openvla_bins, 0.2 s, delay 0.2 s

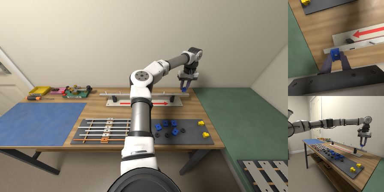R 272 -56 710, 1 75 67, -100 1 1, 26. Base. Head 0 42. Camera 1367, 0 -74 -67

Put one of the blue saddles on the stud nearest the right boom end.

128 135 134 128 128 128 39 128 128 128 128 128
